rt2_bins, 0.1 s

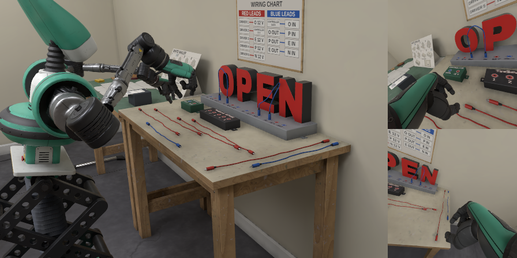R 434 -270 283, 20 22 -95, 95 -29 13, 11, tips 15 28 124, 15 66 125, 6 44 74, -10 40 66, -22 39 59. L 627 350 108, 32 -9 -94, -68 -72 -16, 12, tips 15 -28 124, 15 -66 125, 7 -44 74, -10 -40 66, -21 -39 60. Base. Camera -77 -1447 578, 39 87 -31, 90 -43 -6

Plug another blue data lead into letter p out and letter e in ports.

0 134 140 121 115 129 132 224 128 128 128 128 128 128 128 128 128 128 128 128 128 128 128 121 128 128 138 137 122 224 128 128 128 128 128 128 128 128 128 128 128 128 128 128 128 128 128 128
